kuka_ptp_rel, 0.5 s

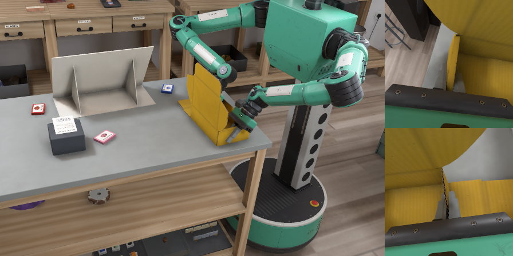R joints 76 33 -104 123 -152 86 -78, 537 -101 883, 63 -5 -77, -7 -100 1, 2. L joints 96 34 -125 123 32 -63 104, 557 126 887, 61 -8 -79, -13 -99 0, 9. Torso joints 654. Base. Camera 1503 1096 1823, -51 -65 -56, -81 58 7

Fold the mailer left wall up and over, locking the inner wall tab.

R: PTP_REL {A1 0.01, A2 -0.05, A3 0.03, A4 -0.13, A5 0.09, A6 -0.07, A7 -0.08}
R: GRIP(0.0)
L: PTP_REL {A1 -1.69, A2 0.03, A3 -0.16, A4 -0.93, A5 -1.84, A6 0.13, A7 0.55}
L: GRIP(8.4)
